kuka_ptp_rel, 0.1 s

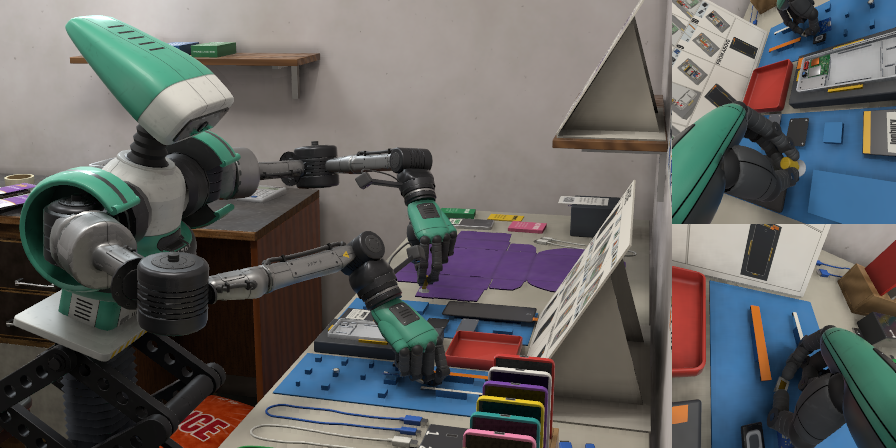R joints 100 39 -89 100 48 -88 98, 623 -140 -1, 5 8 -100, 83 -55 0, 4, tips 18 32 106, 19 60 108, 6 44 67, -10 40 59, -21 40 54. L joints 96 59 -71 104 96 -65 -13, 562 163 74, 0 0 -100, -56 83 0, 4, tips 14 -36 125, 24 -55 125, 6 -56 125, -10 -43 56, -22 -42 51. Torso joints 130. Base. Camera 907 -1483 614, -29 92 -25, 96 29 -2

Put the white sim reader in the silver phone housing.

R: PTP_REL {A1 0.62, A2 0.00, A3 0.73, A4 0.16, A5 0.70, A6 -0.89, A7 -0.54}
R: GRIP(0.0)
R: SET_little({little_x -0.3, little_y 0.9, little_z -1.4})
L: GRIP(0.0)
